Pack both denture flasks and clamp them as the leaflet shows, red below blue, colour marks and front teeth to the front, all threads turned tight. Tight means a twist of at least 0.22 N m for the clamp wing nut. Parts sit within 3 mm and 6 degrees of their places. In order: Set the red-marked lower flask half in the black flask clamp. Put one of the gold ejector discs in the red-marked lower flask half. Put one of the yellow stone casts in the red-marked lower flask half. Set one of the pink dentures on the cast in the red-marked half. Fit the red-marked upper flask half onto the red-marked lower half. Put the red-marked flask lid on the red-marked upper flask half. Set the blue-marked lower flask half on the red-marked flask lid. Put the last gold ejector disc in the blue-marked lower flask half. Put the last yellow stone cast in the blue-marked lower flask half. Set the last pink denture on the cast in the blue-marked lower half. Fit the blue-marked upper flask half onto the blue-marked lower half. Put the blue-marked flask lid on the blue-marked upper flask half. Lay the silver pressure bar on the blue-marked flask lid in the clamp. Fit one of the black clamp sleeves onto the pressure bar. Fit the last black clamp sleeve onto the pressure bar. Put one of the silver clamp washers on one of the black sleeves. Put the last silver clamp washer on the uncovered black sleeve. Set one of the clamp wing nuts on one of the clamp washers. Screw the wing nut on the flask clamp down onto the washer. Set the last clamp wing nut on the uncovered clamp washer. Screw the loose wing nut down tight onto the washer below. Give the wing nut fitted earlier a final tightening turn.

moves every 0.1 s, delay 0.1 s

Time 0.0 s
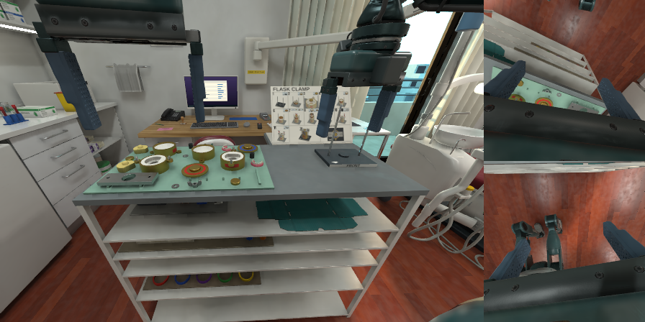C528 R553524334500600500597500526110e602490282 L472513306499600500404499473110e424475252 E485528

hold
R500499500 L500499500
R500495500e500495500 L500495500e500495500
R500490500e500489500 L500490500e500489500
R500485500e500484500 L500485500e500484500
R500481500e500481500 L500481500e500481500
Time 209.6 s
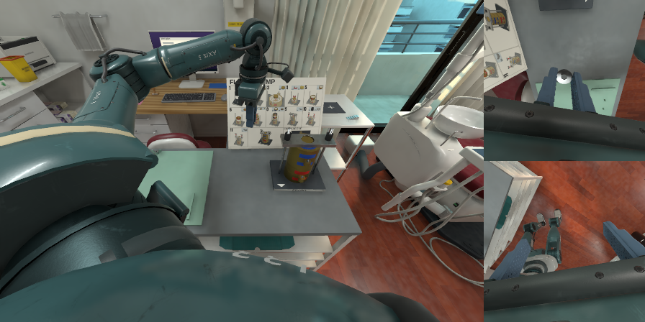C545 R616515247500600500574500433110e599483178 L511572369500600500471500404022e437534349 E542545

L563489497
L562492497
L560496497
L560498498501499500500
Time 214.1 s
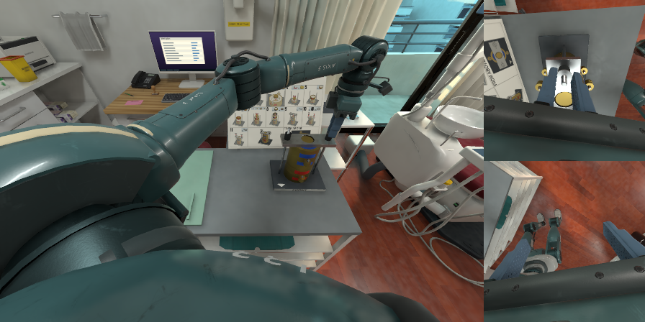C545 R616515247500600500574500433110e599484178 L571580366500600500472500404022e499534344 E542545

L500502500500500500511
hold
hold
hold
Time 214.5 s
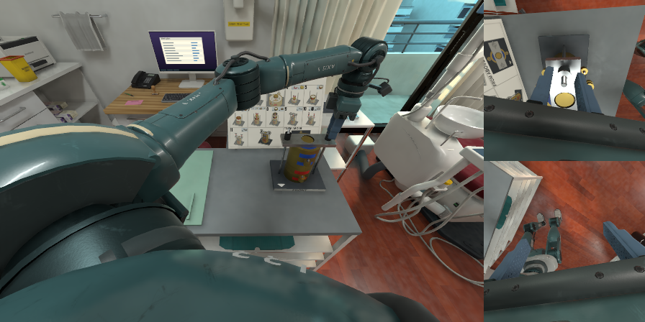C545 R616515247500600500574500433110e599484178 L571581366500600500472500404033e499534344 E542545

L500497500
L500487500
L497477499500500500503
L480475496500501500500
L462479494500502500500
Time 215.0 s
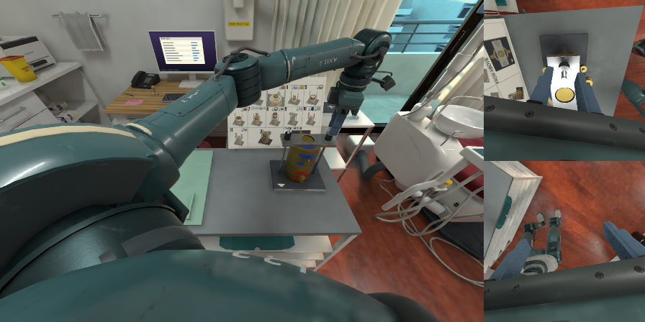C545 R616515247500600500574500433110e599484178 L570575366500600500472500404036e499531344 E542545

L448486493500502500500
L441494491
L440500490499502501500
L440504489499503501500
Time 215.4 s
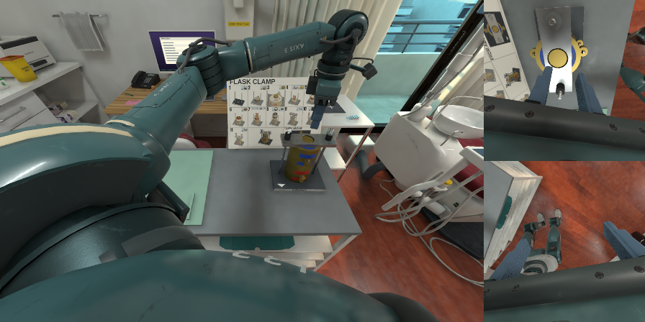C545 R616515247499600500574501433110e599484178 L550569362501600501470501405036e477531352 E542545

L441508490
L442511491500502501500
L444515491500503501500e444505492
L446517491
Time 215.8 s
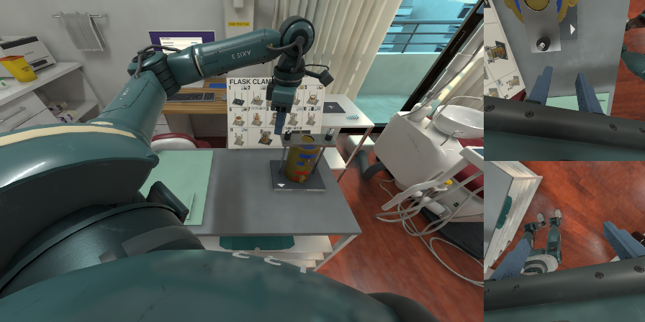C545 R616515247499600500574501433110e599484178 L525572358500600501467501406036e451534353 E542545

L447518491499502500500
L448518491499503500500
L448518491
L448518491500502501500
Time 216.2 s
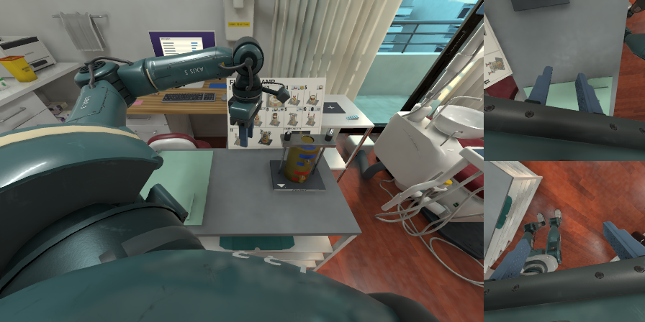C545 R616516247499600500574501433110e599484178 L502580354501600501463501407036e427537345 E542545

L448518492500503501500
L448518492
L448518491500502501500
L448518491500502501500
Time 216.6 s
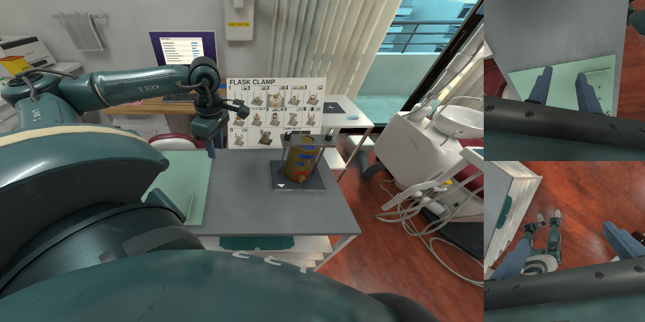C545 R616516247499600500574501433110e599484178 L479588350500600501460501408036e406537330 E542545

L448517492499502500500e466496450
L448517492500502500500e473496449
L448518491500503500500e478495449
L448518491500503501500e483493451
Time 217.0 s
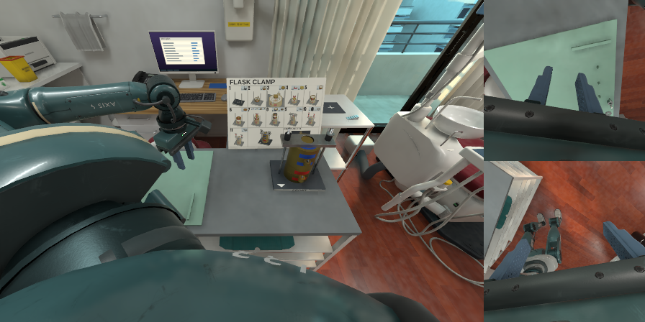C545 R616516247499600500574501433110e599484178 L456596346501600500457501410036e391535308 E542545

L449518492500502501500e488492455
L447518491500502501500e492495456
L448517492500502500500
L449517492500502500500
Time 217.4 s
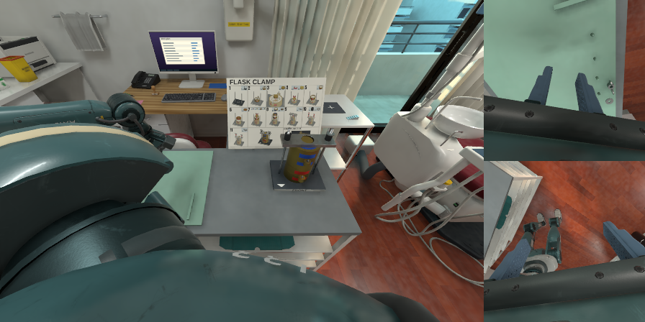C545 R616516247499600500574501433110e599484178 L433604342500600500454500411036e385532287 E542545

L454516492500502501500
L462513493500502501500e500501480
L478507496e500501489
L493502499e500499497
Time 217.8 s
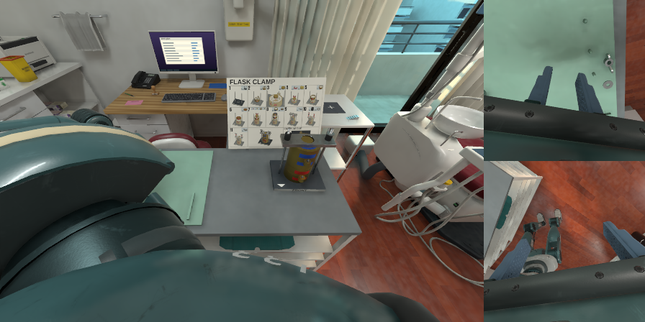C545 R616516247500600500574500433110e599484178 L414611339500600500451500413036e385531274 E542545

hold
hold
B500500501
B500500511
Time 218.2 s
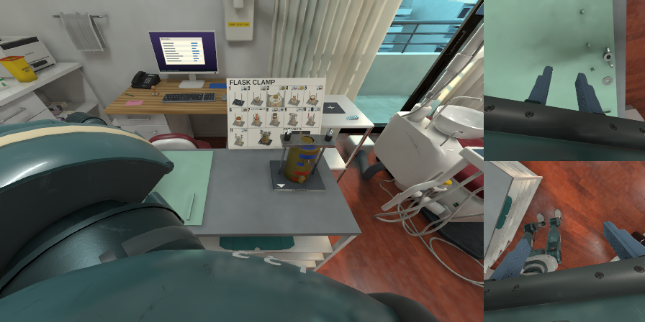C545 R616516247500600500574500433110e599484178 L412612339500600500451500413036e385531273 E542545

B500500528
B500500544
B500500553
B500500554
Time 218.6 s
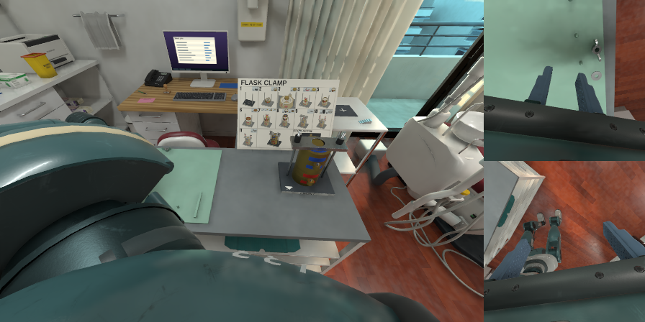C545 R616516247499600500574501433110e599484178 L412612339500600500451500413036e385531273 E542545

B500500545
B500500527
hold
hold
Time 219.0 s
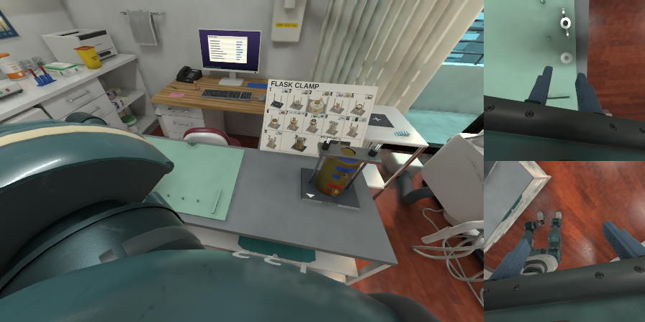C545 R616516247500600500574500433110e599484178 L412612339500600500451500413036e385531273 E542545

hold
hold
hold
L500512500
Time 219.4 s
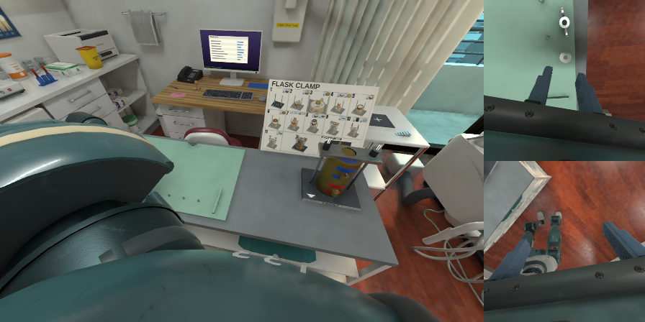C545 R616516247500600500574500433110e599484178 L412612339500600500451500413036e385531273 E542545

L500525499
L501532499e499509509
L501533499e499510510
L500529499e500509511
